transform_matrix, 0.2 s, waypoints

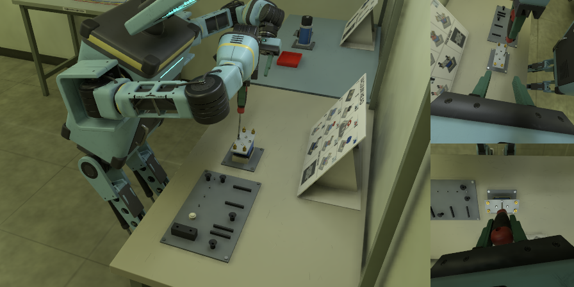R 381 40 236, -1 2 -100, -24 97 2, 33. L 388 205 262, 0 -66 -75, -100 0 0, 46. Base. Camera 694 -1068 856, -28 77 -57, 94 35 1
right matrix: -0.972 -0.236 -0.008 0.381 -0.236 0.972 0.015 0.040 0.004 0.017 -1.000 0.236; gripper: 0.033
left matrix: 0.003 -1.000 -0.003 0.388 -0.747 0.000 -0.664 0.205 0.664 0.004 -0.747 0.262; gripper: 0.046
base: 0.000 0.000 0.000

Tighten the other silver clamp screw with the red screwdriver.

right matrix: -0.810 -0.587 -0.011 0.381 -0.587 0.810 0.018 0.040 -0.001 0.021 -1.000 0.233; gripper: 0.001
left matrix: 0.003 -1.000 -0.003 0.388 -0.747 0.000 -0.665 0.205 0.665 0.004 -0.747 0.262
